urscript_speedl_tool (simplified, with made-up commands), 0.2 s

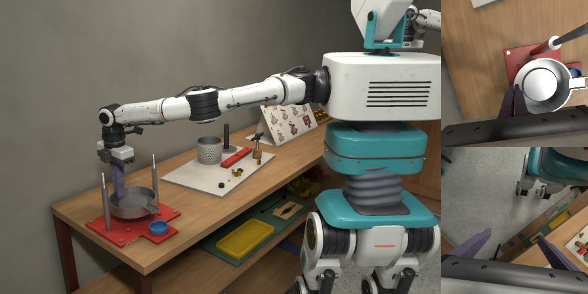R 663 294 1429, 0 100 0, -100 0 -3, 128. L -322 571 1086, -1 100 1, 76 1 -65, 4. Base. Camera 645, 0 36 93, 100 0 0

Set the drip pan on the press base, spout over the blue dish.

right: speedl(in_tool([0.000, 0.000, 0.000, 0.00, 0.00, 0.00]), a=5)
right: rq_move(0)
left: speedl(in_tool([0.002, -0.001, 0.027, 0.00, 0.00, 0.00]), a=5)
left: rq_move(255)
set_base([0.000, 0.000, 0.00])
